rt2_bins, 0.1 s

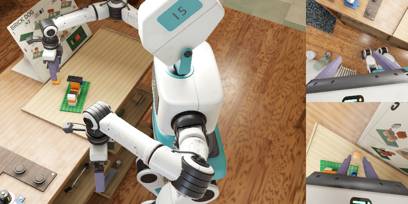R 550 -365 61, 0 0 -100, -14 -99 0, 46. L 337 283 268, 0 0 -100, 0 -100 0, 128. Base. Camera 300 973 1338, -10 -67 -74, -99 8 7

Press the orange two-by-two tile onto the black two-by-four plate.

0 129 128 122 128 128 128 164 128 128 128 128 128 128 0 128 128 128
